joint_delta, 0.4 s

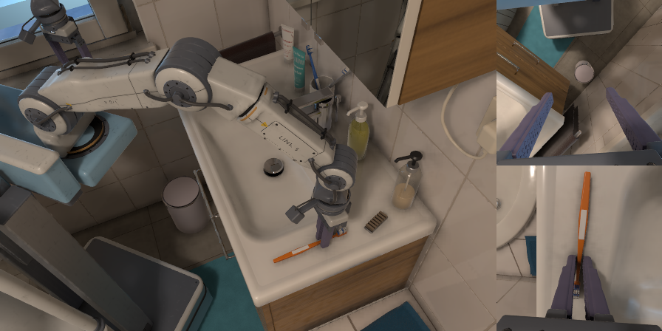R joints 82 66 67 -4 50 -35, 338 -717 15, -6 6 -100, 70 71 0, 11. L joints -43 6 134 0 40 43, 488 -8 212, 0 0 -100, 0 100 0, 80. Torso joints 753. Camera -80 -827 814, 54 34 -77, 41 -91 -12

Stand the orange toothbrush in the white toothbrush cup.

R478414625514458508489
